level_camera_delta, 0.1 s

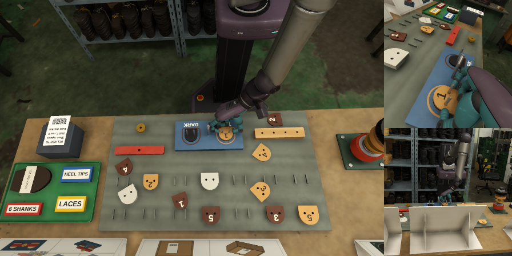R 71 745 296, -1 93 -37, -100 1 3, 27, tips 16 19 107, 16 76 108, 6 45 62, -10 43 56, -22 42 51. Base. Camera 1634, -6 92 39, 100 7 0

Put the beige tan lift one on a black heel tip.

R500498500500500500498t500499500i500501500m500500500r500500500l500500500 B500500500
